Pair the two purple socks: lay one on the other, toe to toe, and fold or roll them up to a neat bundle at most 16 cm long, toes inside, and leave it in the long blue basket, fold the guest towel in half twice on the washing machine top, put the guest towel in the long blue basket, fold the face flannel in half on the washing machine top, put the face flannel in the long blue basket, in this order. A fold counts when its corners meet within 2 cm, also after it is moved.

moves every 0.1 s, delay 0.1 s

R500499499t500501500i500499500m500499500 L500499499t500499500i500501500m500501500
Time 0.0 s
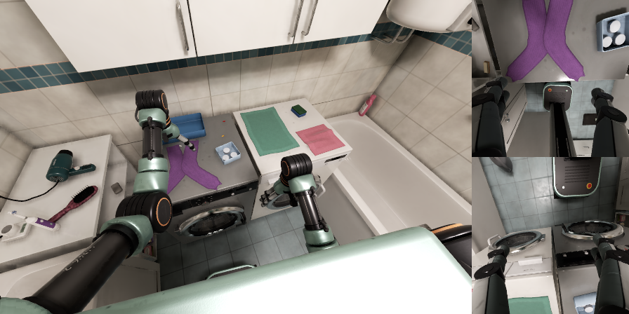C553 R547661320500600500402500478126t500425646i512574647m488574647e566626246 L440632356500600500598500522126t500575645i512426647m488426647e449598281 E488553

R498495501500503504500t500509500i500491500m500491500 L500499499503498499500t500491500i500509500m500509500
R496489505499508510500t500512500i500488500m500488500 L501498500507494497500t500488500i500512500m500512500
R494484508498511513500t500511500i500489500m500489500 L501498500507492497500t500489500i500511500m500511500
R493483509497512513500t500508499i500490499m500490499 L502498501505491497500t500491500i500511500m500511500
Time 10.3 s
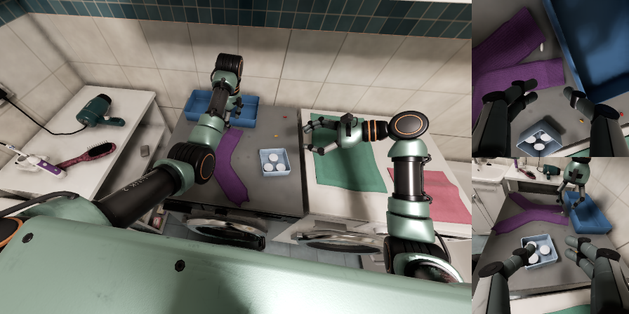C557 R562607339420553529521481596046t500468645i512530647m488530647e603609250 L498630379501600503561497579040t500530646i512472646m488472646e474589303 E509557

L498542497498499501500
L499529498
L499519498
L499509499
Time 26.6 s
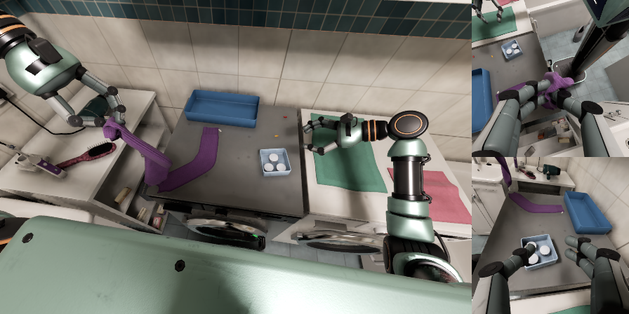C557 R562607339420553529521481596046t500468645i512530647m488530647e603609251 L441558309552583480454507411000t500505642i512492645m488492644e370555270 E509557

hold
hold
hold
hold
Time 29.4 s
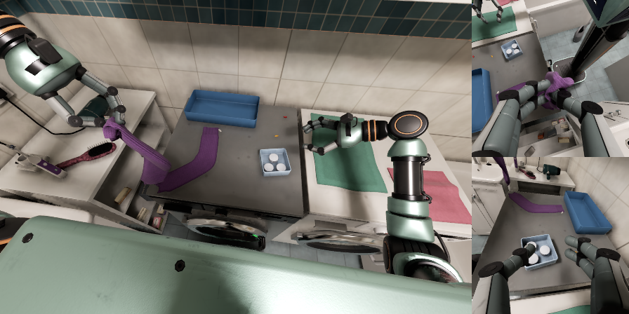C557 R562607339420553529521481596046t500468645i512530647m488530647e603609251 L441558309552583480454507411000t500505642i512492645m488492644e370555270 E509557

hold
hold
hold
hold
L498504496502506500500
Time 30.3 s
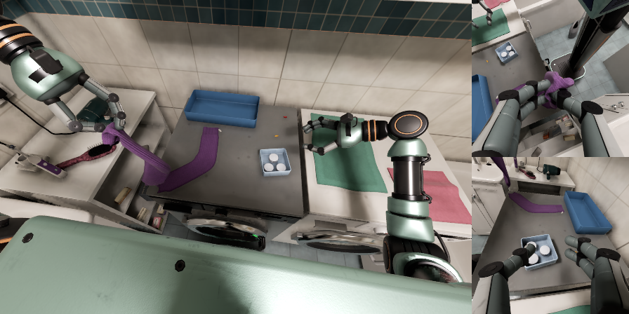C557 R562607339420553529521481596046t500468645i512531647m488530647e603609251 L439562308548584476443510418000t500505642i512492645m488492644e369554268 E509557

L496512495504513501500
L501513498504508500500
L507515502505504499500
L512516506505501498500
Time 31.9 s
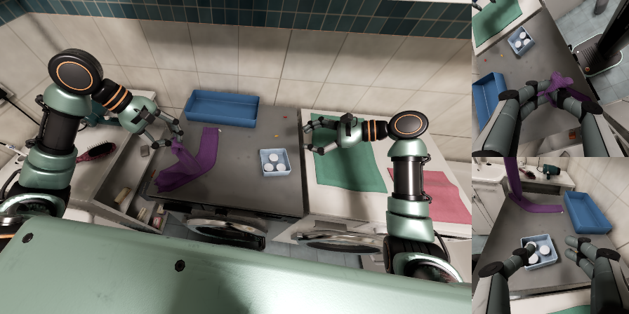C557 R562607339420553529521481596046t500468645i512530647m488530647e603609250 L460593325551586501448531421000t500505642i512492645m488492644e392594277 E509557

L517523519504482499500
L516523519504482499500
L515522519504482499500
L515522519504482500500
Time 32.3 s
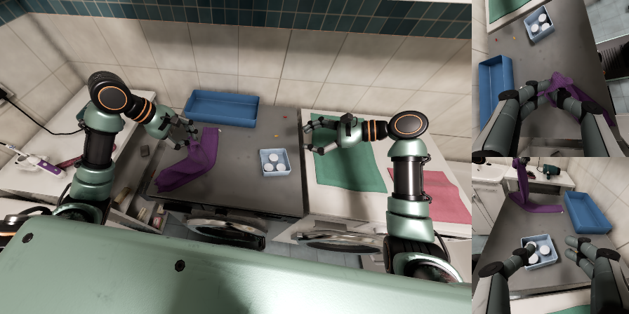C557 R562607339420553529521481596046t500468645i512530647m488530647e603609250 L467603334549585518469536412000t500505642i512492645m488492645e409609275 E509557

L514521518504483501500
L508512510502489501500
L502503503
hold
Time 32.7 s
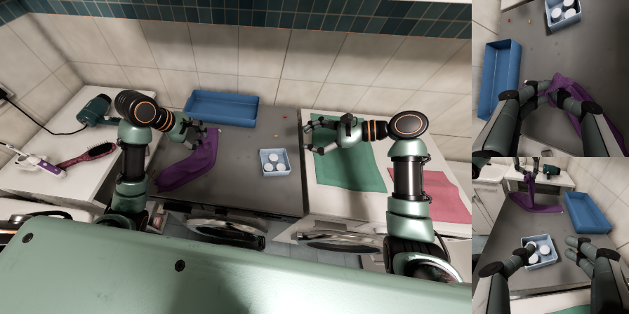C557 R562607339420553529521481596046t500468645i512530647m488530647e603609250 L473611341543584532489540409000t500505642i512492645m488492645e428618270 E509557

hold
hold
hold
L499499500
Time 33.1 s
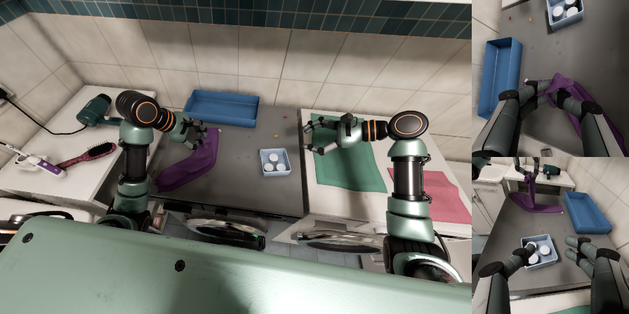C557 R562607339420553529521481596046t500468645i512531647m488530647e603609250 L473611342543584532490540409000t500505642i512492645m488492645e429618270 E509557

hold
hold
hold
hold
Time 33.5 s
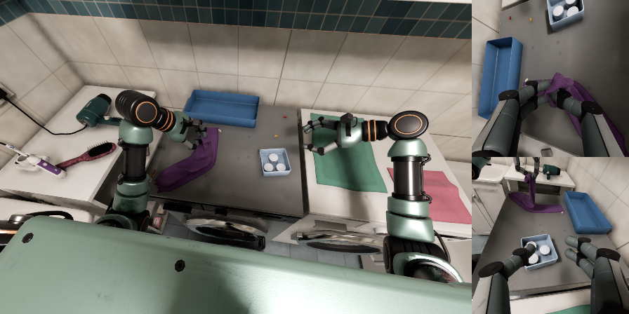C557 R562607339420553529521481596046t500468645i512530647m488530647e603609250 L472611342543584532490540409000t500505642i512492645m488492645e428618270 E509557

hold
L508501497503496500500
L516504497505492500500
L515508502504490503500
L509512510502489506500
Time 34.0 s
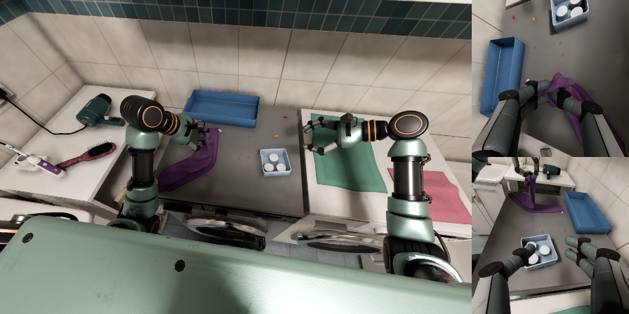C557 R562607339420553529521481596046t500468645i512531647m488530647e604609250 L476612342541583538495543410000t500505642i512492645m488492645e439621266 E509557

L501516519498489509500
L495519526494490510500
L492520530492491510500
L492519529491492509500
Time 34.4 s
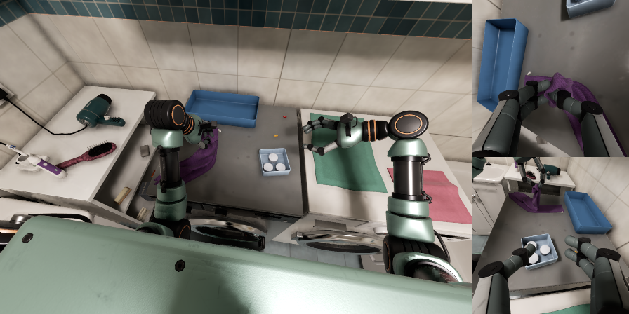C557 R562607339420553529521481596046t500468645i512530647m488530647e603609251 L477619349525588540504540409000t500505642i512492645m488492645e458620267 E509557

L492519528490493508500
L492518528489494507500
L493518527488496506500i500517492
L494517525488497505500
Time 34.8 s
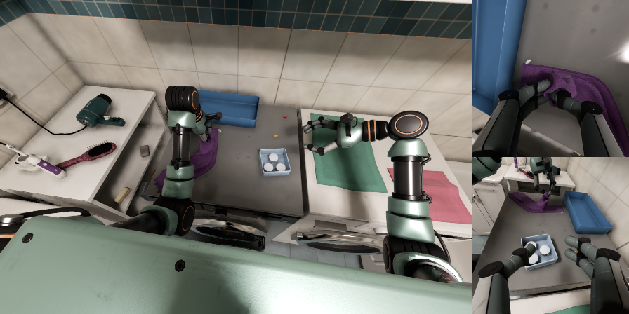C557 R562607339420553529521481596046t500468645i512530647m488530647e603609250 L473628362511596528510527404000t500505642i512492645m488492645e459615279 E509557

L495517524489498504500
L497516522490499504500
L497515520490499504500
L497513517492499503500t500481489m500516492
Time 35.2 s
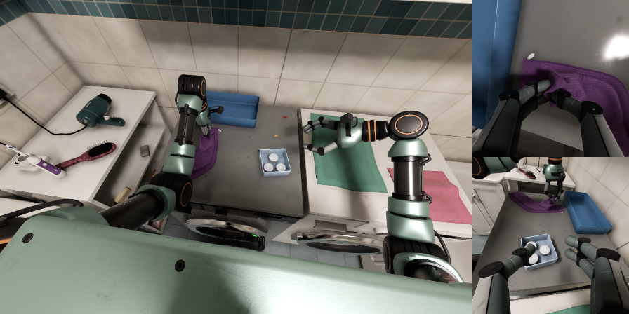C557 R562607339420553529521481596046t500468645i512530647m488530647e603609250 L471636372503599510511510401000t500505642i512493645m488492645e458606292 E509557

L498508510495499501500t500491494i500508496m500508496
Lt500510501i500491500m500491500
L499499499500500500500t500524503i500479502m500479502
Lt500527504i500477502m500476502
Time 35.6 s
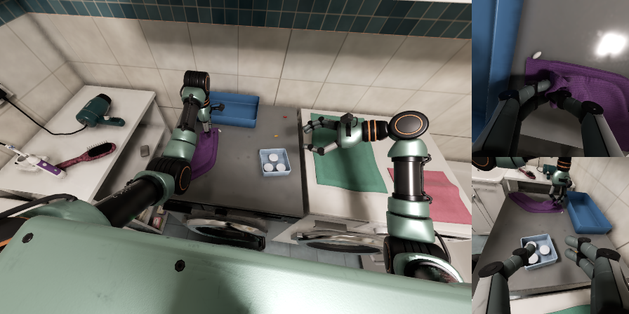C557 R562607339420553529521481596046t500468645i512531647m488530647e603609250 L471640377501600501512501401000t500506642i512492644m488492644e457600299 E509557

Lt500520503m500483502
L500499499499500500500t500508501i500492501
Li500498500m500498500
L499497499501500500500
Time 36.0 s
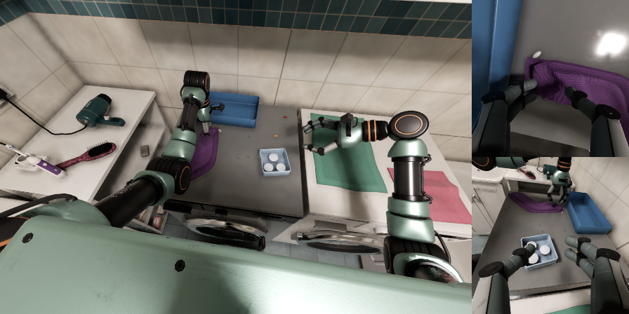C557 R562607339420553529521481596046t500468645i512530647m488530647e603609250 L471640377500600501512501401044t500532646i512470647m488470646e457600300 E509557

L498487496506501498500
L496476494510503495500
L495471493511503494500
L495472494510503494500
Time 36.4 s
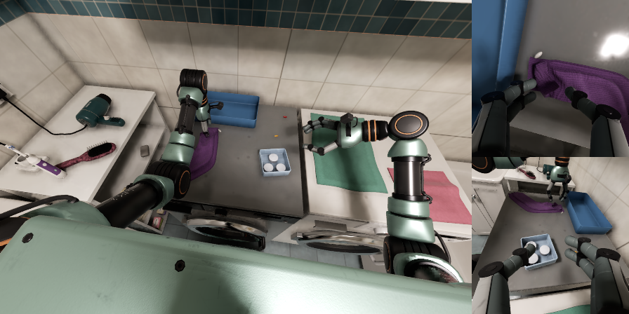C557 R562607339420553529521481596046t500468645i512530647m488530647e603609250 L470635376504600509510508401044t500532646i512470646m488470646e456603296 E509557

L497483496506502496500
L499494498
hold
hold
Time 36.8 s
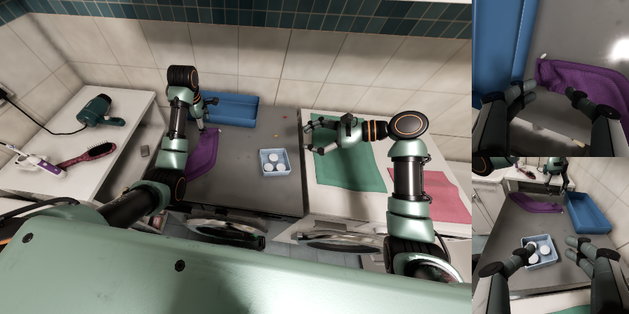C557 R562607339420553529521481596046t500468645i512530647m488530647e603609250 L469627375510598518508517402044t500532646i512470646m488470646e453606294 E509557

L500502498501507502500t500495500i500504500m500504500
L501504496502515504500t500487500i500512500m500512500
L502506494502519505500
L503505494502519505500t500497499i500502500m500502500
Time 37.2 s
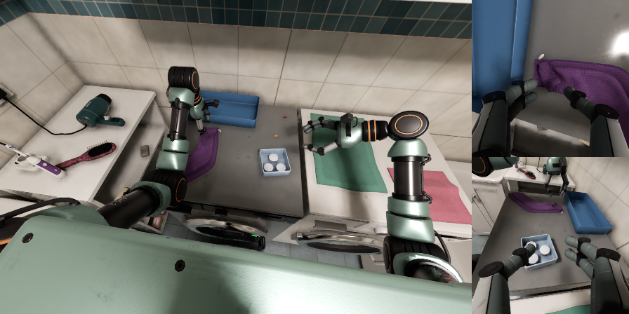C557 R562607339420553529521481596046t500468645i512530647m488530647e603609250 L470629374509598518498518402036t500527646i512474647m488473646e454607293 E509557

L503505495502518505500t500488496i500509498m500509498
L502506495502519505500t500497499i500502500m500501500
L502506494502519505500t500487496i500510497m500510497
L502505495502518505500t500502502i500500501m500501501
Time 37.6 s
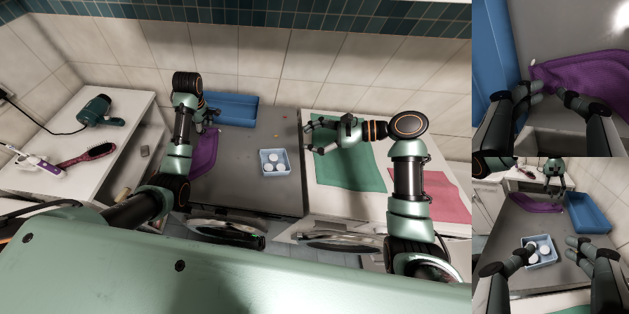C557 R562607339420553529521481596046t500468645i512530647m488530647e603609250 L471631372507598519469520407016t500516644i512483646m488482646e456608290 E509557

L503505495502518505500t500496499i500505499m500505499
L502505495502518505500t500506503i500497502m500498502
L502506494502519505500i500498501m500498501
L502506494502518505500
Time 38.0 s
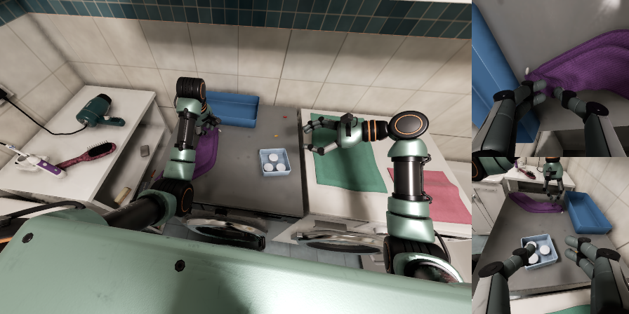C557 R562607339420553529521481596046t500468645i512530647m488530647e603609250 L472634370505598520444519420011t500514644i512486646m488486645e458610287 E509557

L502506494502518504500
L502505495502518504500t500501500
L502505495502519505500
L502505495502519505500
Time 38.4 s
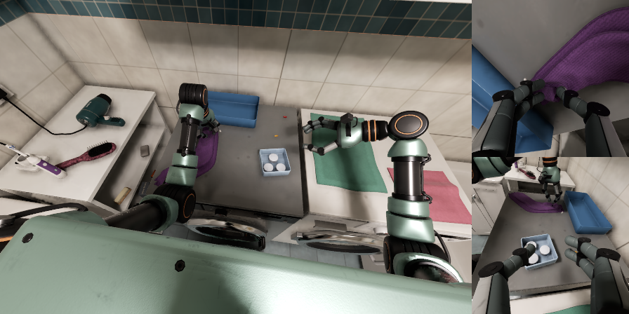C557 R562607339420553529521481596046t500468645i512530647m488530647e603609250 L473637368504598522423517438017t500518646i512483647m488483646e460612284 E509557

L502505495502519505500
L502507495502518504500
L502509495502517504500
L502512497502516503500
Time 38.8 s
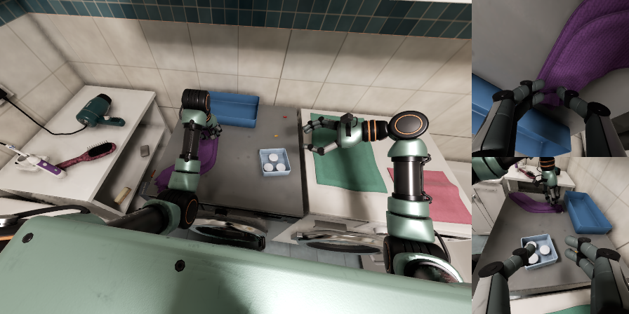C557 R562607339420553529521481596046t500468645i512530647m488530647e603609250 L474640367503597523408512463018t500518646i512483647m488483646e462614280 E509557

L501516500501510502500
L500517504
L497511509
L493503515501499501500
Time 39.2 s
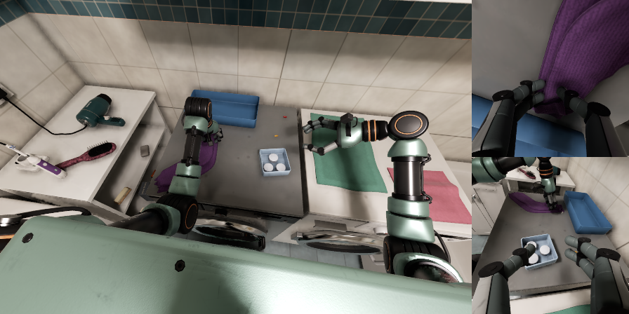C557 R562607339420553529521481596046t500468645i512531647m488530647e603609250 L475646367503597524403509478018t500518646i512483647m488483646e461615278 E509557

L490499518
L490499518
L491499518
L491499518
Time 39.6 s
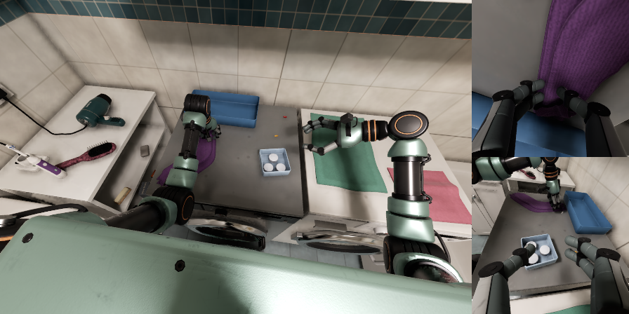C557 R562607339420553529521481596046t500468645i512531647m488530647e603609250 L472647374502597525403508477018t500518646i512483647m488483646e458612284 E509557

L492499517
L491499518
L491499518
L492497516501501499500
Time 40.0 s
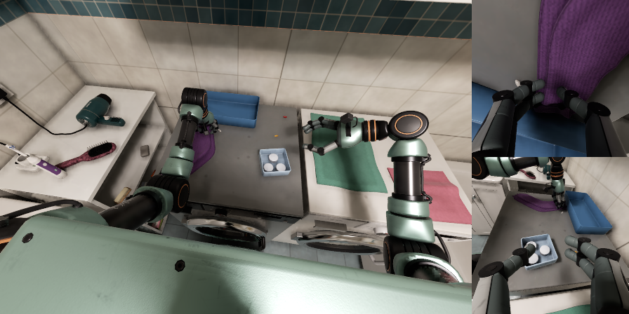C557 R562607339420553529521481596046t500468645i512530647m488530647e603609250 L468647382502597525403508477018t500518646i512483647m488483646e455608291 E509557

L495485509501501498500
L496473501501500498500t500504500i500496500m500496500
L493468488502499497500t500512500i500487500m500487500
L489471476501498497500t500512500i500487500
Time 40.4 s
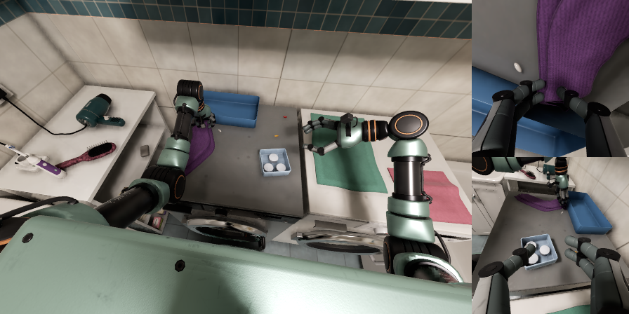C557 R562607339420553529521481596046t500468645i512530647m488530647e603609250 L466642387504597526403510478019t500519646i512483647m488483647e452605295 E509557

L484482464500496497500
L479490456499494497500
L478495452499494496500
L477495452499494496500
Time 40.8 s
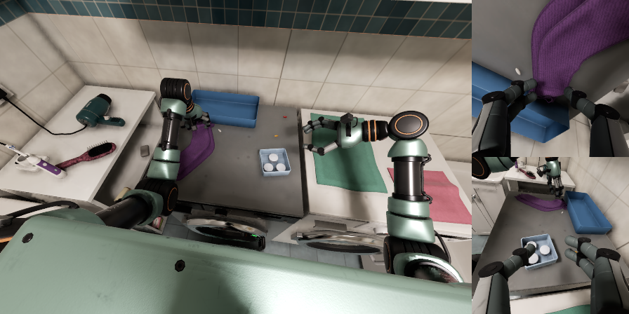C557 R562607339420553529521481596046t500468645i512530647m488530647e603609250 L460633373507596527405515473042t500530646i512471647m488471647e446612286 E509557

L478496452499494497500
L477496451499494497500
L478495453498494497500
L478495453497494498500
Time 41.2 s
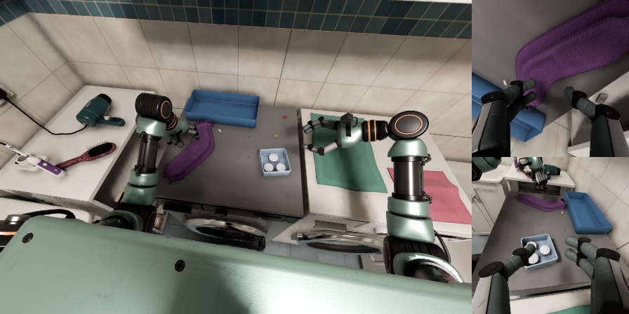C557 R562607339420553529521481596046t500468645i512530647m488530647e603609250 L451631353509596528409520464043t500531646i512470647m488470647e430618271 E509557

L478496453496493500500
L478496453494493502500
L478495453493493503500
L480495457493493503500
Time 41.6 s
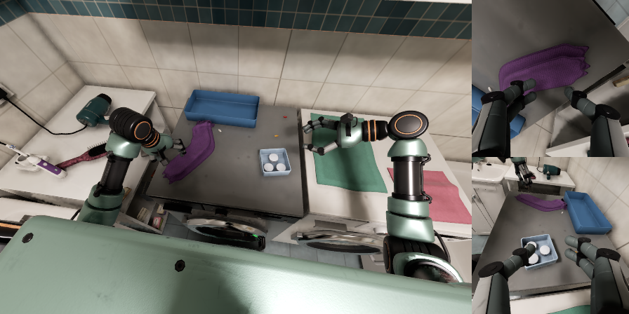C557 R562607339420553529521481596046t500468645i512530647m488530647e603609251 L442629333507597524413517455043t500531646i512470647m488470647e406613258 E509557

L487497472495496502500
L495499490497499500500
hold
L500499500
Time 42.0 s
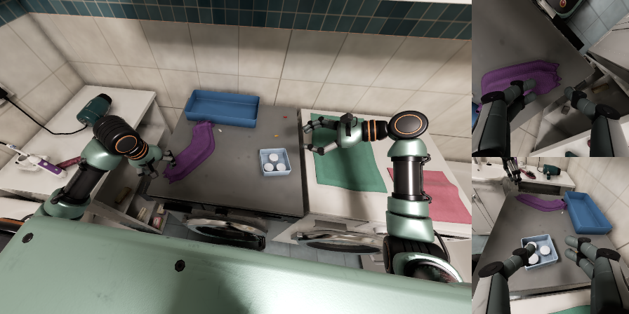C557 R562607339420553529521480596046t500468645i512530647m488530647e603609251 L437628321503598517415512448043t500531646i512470647m488470647e390603254 E509557

hold
L500501500501499500500t500501500i500499500m500499500
L505510508503494500500
L511520517506489500500
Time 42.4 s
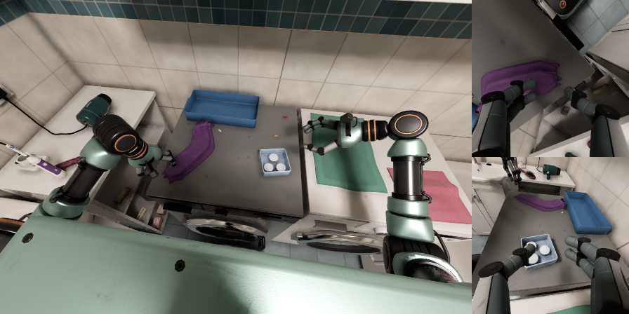C557 R562607339420553529521481596046t500468645i512531647m488530647e603609251 L437629321503598517415512448044t500531646i512470647m488470647e390603253 E509557

L515523520506487502500m500499500
L514522519505487505500
L512522517502488507500
L509523513498490508500
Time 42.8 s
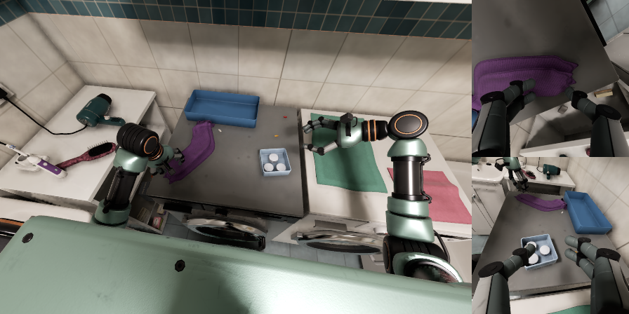C557 R562607339420553529521481596046t500468645i512530647m488530647e603609251 L442638329497597524425514435045t500532646i512469647m488469647e419620250 E509557

L506521509495493506500
L502517503496496503500
L499511500
hold
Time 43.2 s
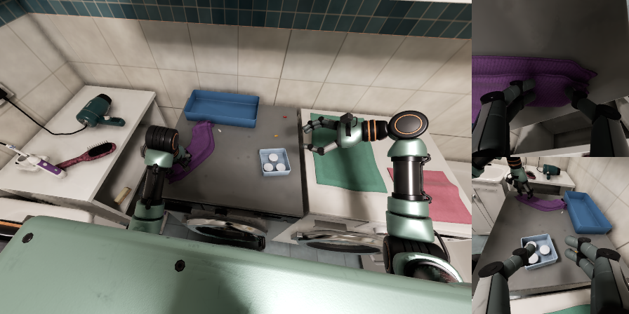C557 R562607339420553529521481596046t500468645i512530647m488530647e603609250 L444647333487597518432504427045t500532646i512469647m488469647e438624252 E509557

Lt500501500
hold
hold
Lt500492500i500508500m500508500
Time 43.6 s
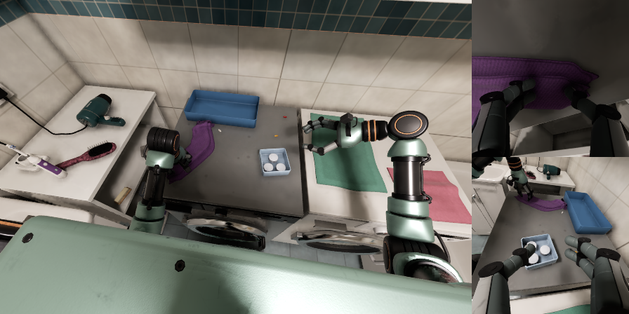C557 R562607339420553529521481596046t500468645i512530647m488530647e603609251 L444648334487597519432505427045t500531645i512469647m488469647e438624252 E509557

Lt500488500i500512500m500512500
Lt500488500i500512500m500512500
L500500499501500499500i500512500m500511500
Lt500490497i500508498m500508498
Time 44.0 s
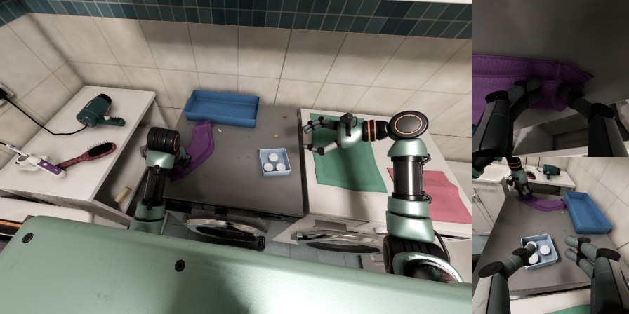C557 R562607339420553529521481596046t500468645i512530647m488530647e603609251 L444648334487597519432505427027t500522646i512477647m488478647e438624252 E509557

Lt500479491i500516494m500516494
L499500499501500499500t500472486i500521491m500521491
Lt500479489i500517493m500516493
L499499499t500486493i500511496m500512495
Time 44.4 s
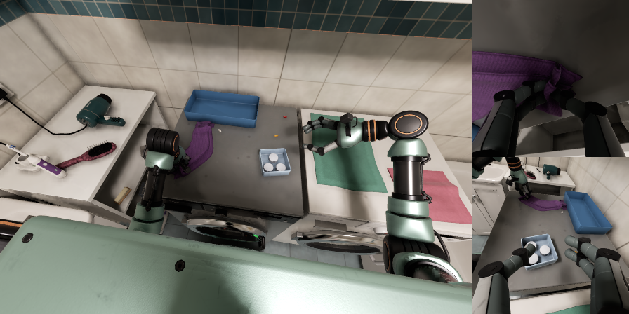C557 R562607339420553529521481596046t500468645i512530647m488530647e603609251 L444648333488597520432506427001t500508641i512489643m488490644e437624251 E509557

Lt500491496i500507498m500508497
Lt500487494i500511496m500511496
Lt500482491i500514494m500515494
Lt500481490i500515494
Lt500481489i500516493m500516493
Lt500481489
Lm500517492
hold
L499498499
L499495499501501499500
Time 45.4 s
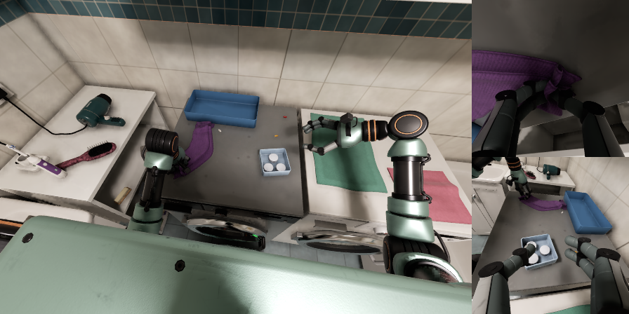C557 R562607339420553529521481596046t500468645i512530647m488530647e603609251 L444648333488597520432507427000t500507642i512490644m488491644e437624251 E509557

L498493498500501495500
L495492494496501490500
L492491492493501486500
L491491491492501485500
